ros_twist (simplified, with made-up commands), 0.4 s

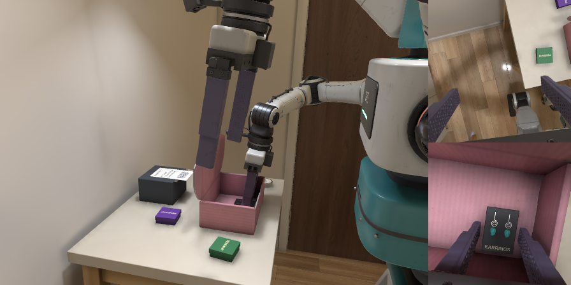R 409 -180 837, 14 2 -99, 9 -100 0, 59. L 362 228 1122, 15 0 -99, 0 -100 0, 128. Base. Camera 218 682 1258, 31 -91 -27, -94 -33 2

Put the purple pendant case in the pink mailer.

right_twist: {linear: {x: 0.000, y: 0.000, z: 0.035}, angular: {x: 0.00, y: 0.00, z: 0.00}}
right_gripper: {position: 0.058}
left_twist: {linear: {x: 0.030, y: -0.018, z: -0.017}, angular: {x: 0.00, y: -0.02, z: -0.13}}
left_gripper: {position: 0.088}
cmd_vel: {linear: {x: 0.000, y: 0.000}, angular: {z: 0.000}}
